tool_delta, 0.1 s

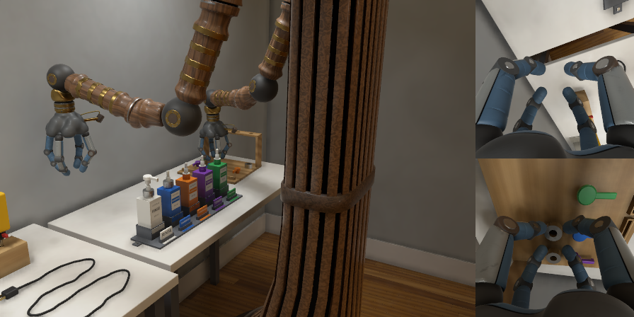R -103 639 2063, 4 100 8, -95 7 -30, 46, tips 0 -33 179, 33 -1 178, 0 33 179, -33 0 179. L -528 463 1378, 0 100 0, 99 0 -10, 50, tips 0 35 178, 34 0 179, 0 -35 179, -35 0 179. Base. Camera 698, 0 30 95, 100 0 0

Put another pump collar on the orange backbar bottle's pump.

R500500511500500500501t500500500i501500500m500500500r500500500 L500500500500500500501i500500500m500500500r500500500 B500500500
